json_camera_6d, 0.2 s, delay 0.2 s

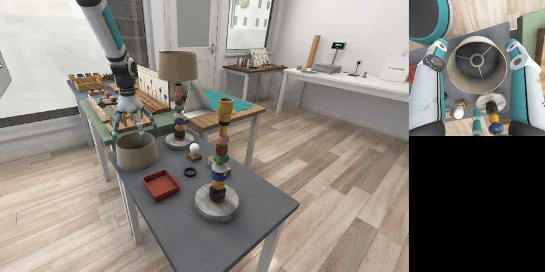R -302 -31 816, -4 88 48, 52 -39 76, 158, tips 0 -90 147, 85 -28 147, 53 73 147, -53 73 146, -85 -27 146. Base. Camera 528, 4 -88 -48
{"arm": {"position": [-0.302, -0.031, 0.816], "rotation": [-0.854, -0.274, 0.442, 0.519, -0.392, 0.760], "gripper": 0.158, "thumb": [0.000, -0.090, 0.147], "index": [0.085, -0.028, 0.147], "middle": [0.053, 0.073, 0.147], "ring": [-0.053, 0.073, 0.146], "little": [-0.085, -0.027, 0.146]}, "base": [0.000, 0.000, 0.000]}

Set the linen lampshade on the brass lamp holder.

{"arm": {"position": [-0.302, -0.026, 0.819], "rotation": [-0.853, -0.274, 0.444, 0.521, -0.389, 0.760], "gripper": 0.158, "thumb": [0.000, -0.090, 0.146], "index": [0.085, -0.027, 0.146], "middle": [0.052, 0.072, 0.146], "ring": [-0.053, 0.073, 0.146], "little": [-0.085, -0.027, 0.146]}, "base": [0.000, 0.000, 0.000]}
